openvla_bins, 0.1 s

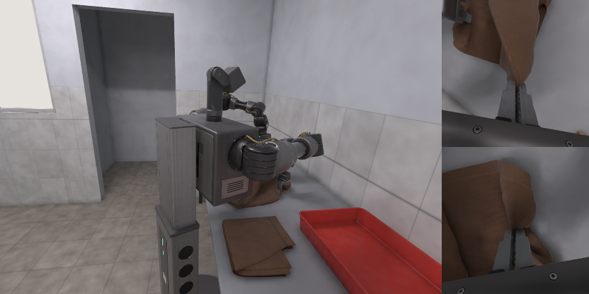R 358 244 1283, 9 87 48, 66 31 -68, 4. L 288 30 1403, 15 96 24, -65 -9 76, 4. Base. Camera 638, 4 -95 -30

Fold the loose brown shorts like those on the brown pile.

133 128 125 133 124 136 9 128 128 128 128 128 128 6 128 128 128
